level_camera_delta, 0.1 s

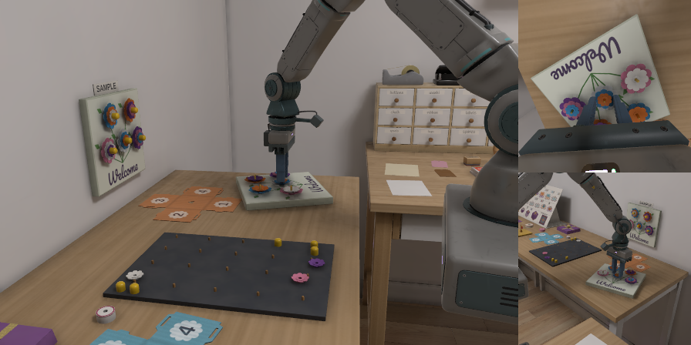R 52 325 1074, -1 100 1, -24 1 -97, 31. Base. Camera 1175, -1 28 96, 100 2 0

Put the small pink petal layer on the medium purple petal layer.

R500485487500496500500 B500500500
